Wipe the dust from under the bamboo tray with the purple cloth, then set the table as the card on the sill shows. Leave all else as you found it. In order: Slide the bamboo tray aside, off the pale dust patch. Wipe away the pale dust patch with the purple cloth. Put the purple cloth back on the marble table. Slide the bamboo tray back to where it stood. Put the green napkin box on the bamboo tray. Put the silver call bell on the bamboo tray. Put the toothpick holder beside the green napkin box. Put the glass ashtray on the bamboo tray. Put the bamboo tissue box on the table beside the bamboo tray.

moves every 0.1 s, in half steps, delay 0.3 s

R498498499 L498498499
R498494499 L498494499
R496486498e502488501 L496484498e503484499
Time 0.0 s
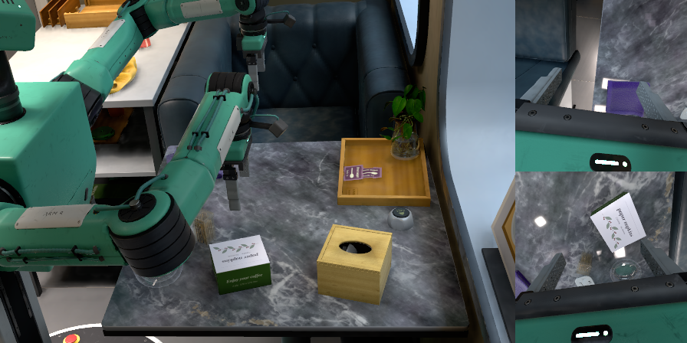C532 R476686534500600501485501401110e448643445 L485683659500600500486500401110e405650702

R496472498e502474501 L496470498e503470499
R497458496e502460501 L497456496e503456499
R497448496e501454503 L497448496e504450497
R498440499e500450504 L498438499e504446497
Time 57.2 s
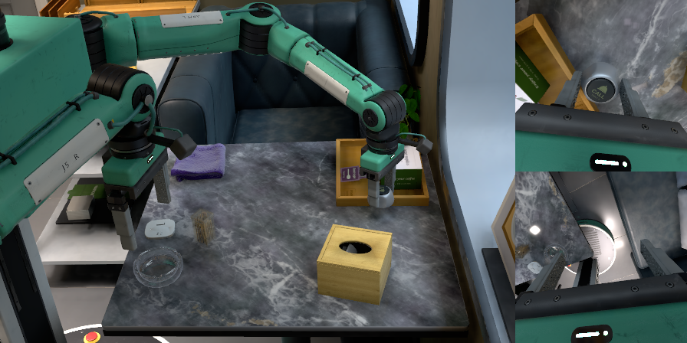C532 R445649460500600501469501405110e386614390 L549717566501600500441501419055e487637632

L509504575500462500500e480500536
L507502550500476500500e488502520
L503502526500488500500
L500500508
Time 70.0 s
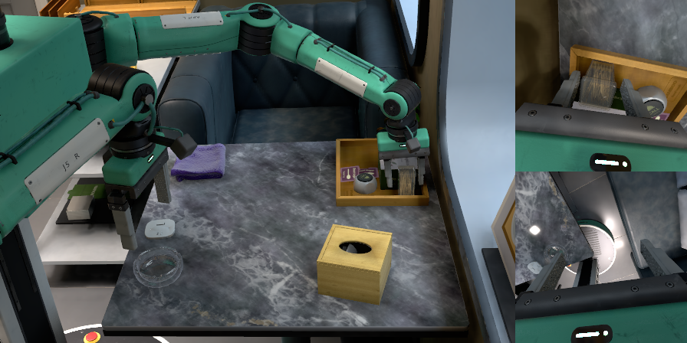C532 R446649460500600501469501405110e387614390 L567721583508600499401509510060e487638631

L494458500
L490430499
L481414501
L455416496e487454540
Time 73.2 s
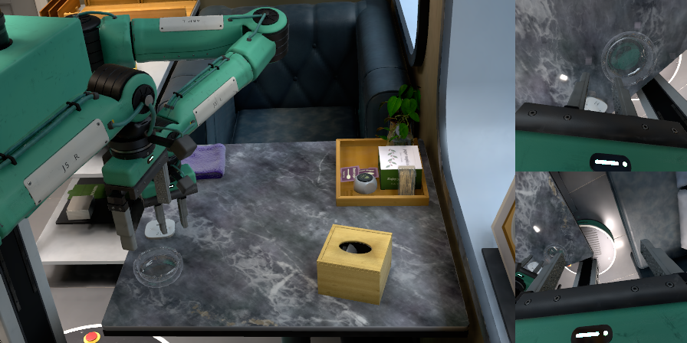C532 R446649460500600501469501405110e387614390 L438708535500600500409500459034e491634608

hold
hold
hold
hold
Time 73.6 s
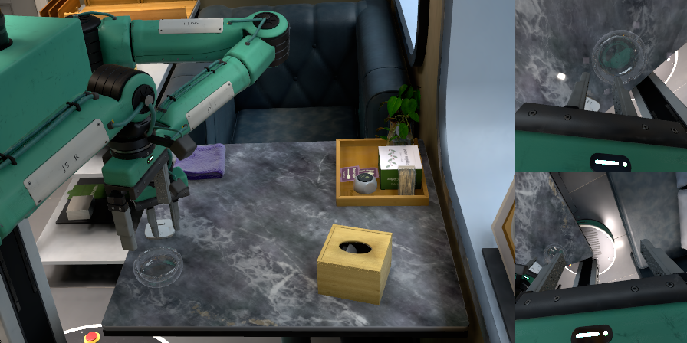C532 R446649460500600501469501405110e387614390 L435708533500600500409500458034e492634605

L499500504
hold
hold
hold
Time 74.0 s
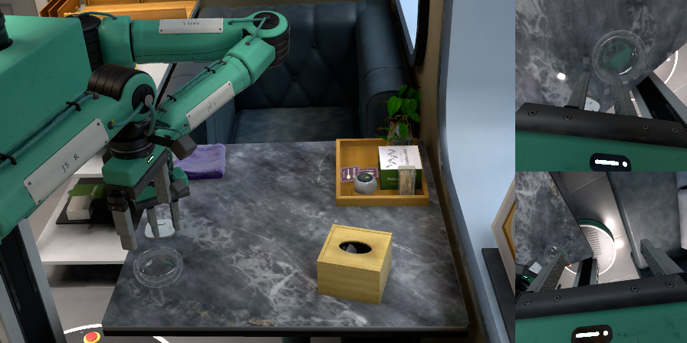C532 R446649460500600501469501405110e387614390 L435708533500600500409500459034e492634605

L504510501
L509524498
L516542494
L521552493
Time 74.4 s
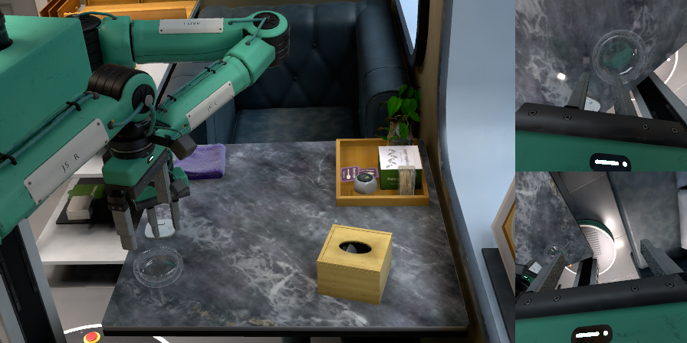C532 R446649460500600501469501405110e387614390 L435708534500600500409500459034e492635605

L516556496
L509552498
L504540501
L499528502
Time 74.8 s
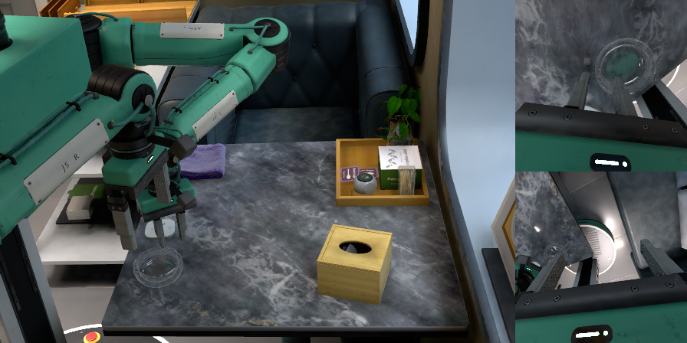C532 R446649460500600501469501405110e387614390 L438716532500600500409500458034e491639606

L498514501
L498506501
hold
L499498502500500500466
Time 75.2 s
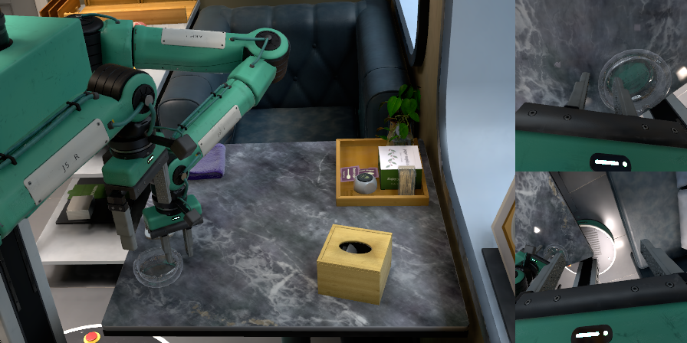C532 R446649460500600501469501405110e387614390 L440725532500600500409500459034e490645606

Le501494498
hold
hold
hold
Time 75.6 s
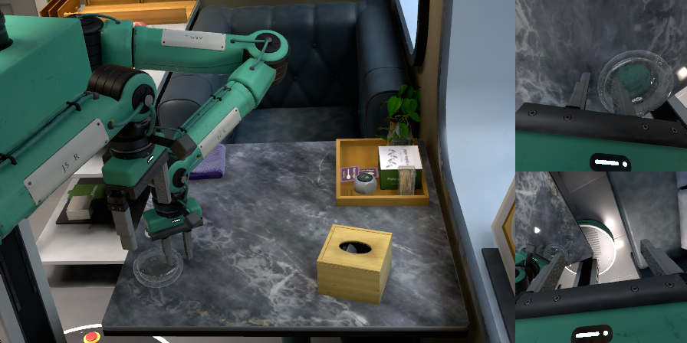C532 R446649460500600501469501405110e387614390 L440726532500600500409500459021e490646606

hold
L501484504501498496500
L507468512501494496500
L525458530501478498500
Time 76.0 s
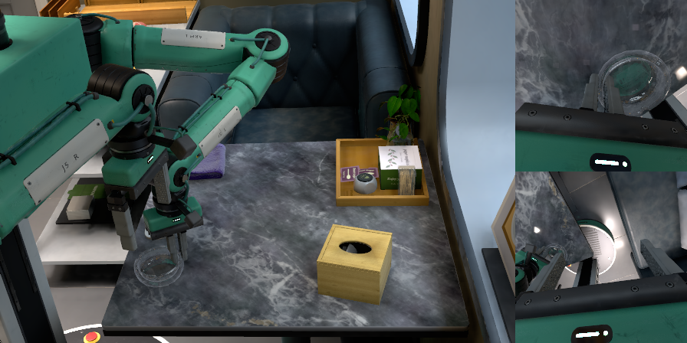C532 R446649460500600501469501405110e387614390 L440725532499600499409499458009e490645606

L545460554499458502500
L559470572499446502500e485474616
L567484582500440500500e475478622
L571490583500436500500e466482625
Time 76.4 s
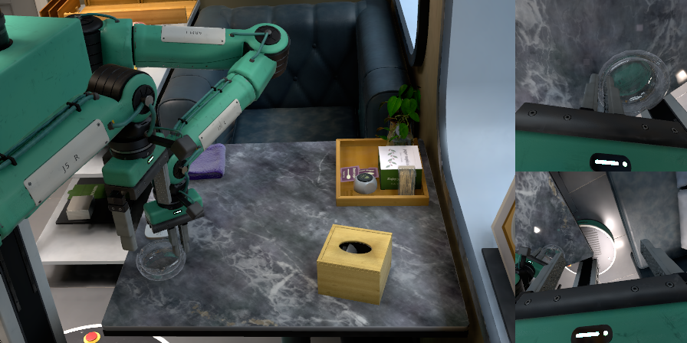C532 R446649460500600501469501405110e387614390 L442720534501600500412501452009e491642610

L571492583500436500500
L571490582500436500500
L571490582500436500500
L571490582500436500500
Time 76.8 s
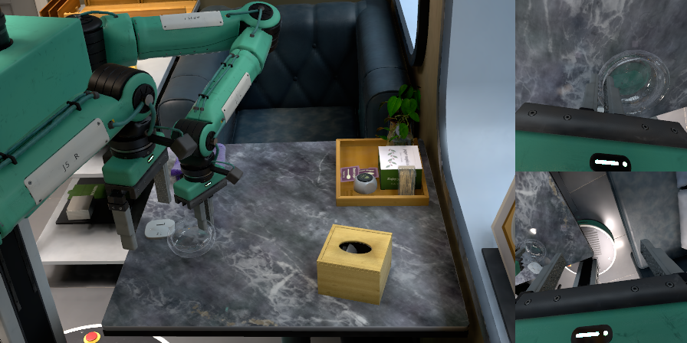C532 R446649460500600501469501405110e387614390 L456717550500600500440500420009e486637635

L571490582500436500500e444488582
L571490583500436500500e445486572
L573490582501436498500e450484563
L571492582501438498500
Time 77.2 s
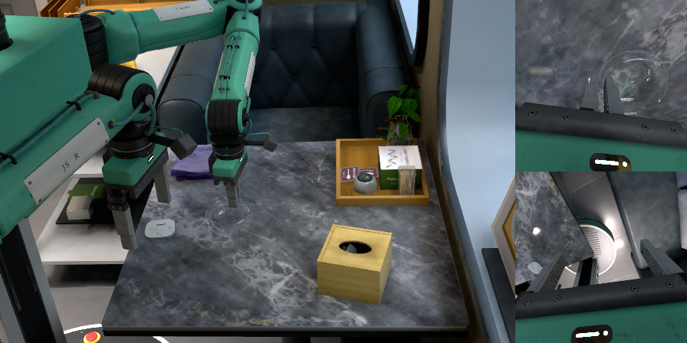C532 R446649460500600501469501405110e387614390 L471715567500600500482500402009e475636657

L571490582500438500500
L571488583500436500500
L571490582500436500500
L571490582501436498500
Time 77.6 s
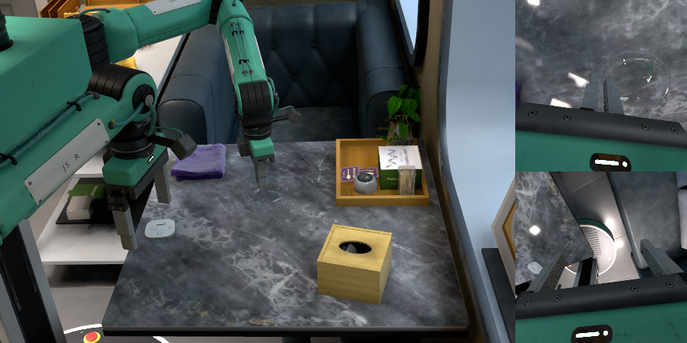C532 R446649460500600501468501405110e387614390 L486714585500600500528500404009e464633671

L571490582501436498500e476492520
L571490582501436498500e481490516
L572490580501438498500e490496508
L572494578501440498500e495500505
